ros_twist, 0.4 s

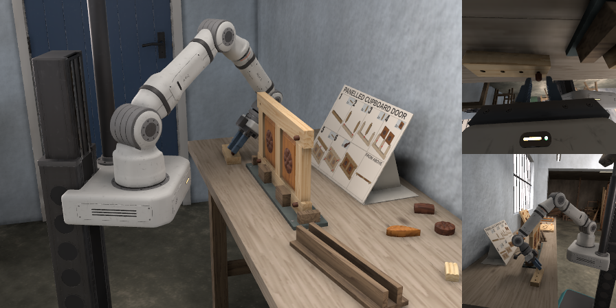R 268 454 54, -57 -30 -77, 46 -89 0, 30. Base. Camera 544 -1542 739, -13 93 -33, 99 13 -2

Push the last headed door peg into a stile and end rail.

twist: {linear: {x: 0.000, y: -0.001, z: -0.008}, angular: {x: -0.02, y: -0.01, z: 0.00}}
gripper: {position: 0.030}
cmd_vel: {linear: {x: 0.000, y: 0.000}, angular: {z: 0.000}}
